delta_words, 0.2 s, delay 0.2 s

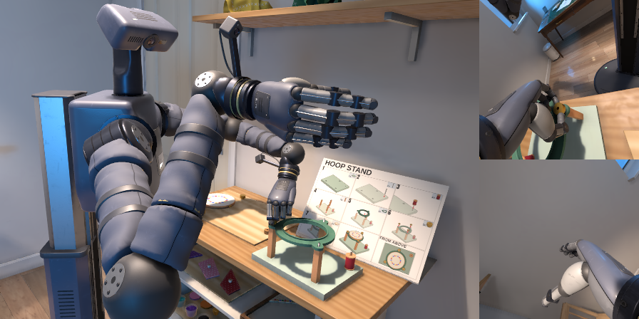R 152 45 481, 100 0 -3, -3 7 -100, 96, tips 15 -12 123, 21 106 124, 4 106 125, -13 107 122, -28 104 102. L 123 467 997, 0 100 0, 38 0 92, 10, tips 18 -29 107, 18 -63 108, 7 -45 63, -10 -43 56, -22 -41 51. Base. Camera 600, 1 26 96, 100 -4 0

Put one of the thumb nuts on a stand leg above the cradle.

R right 1 near 1 L left 3 down 2 near 3 cw 47 tipleft 1 close 10t499492496i502511495m500500500r500500500l500500500 B500500500
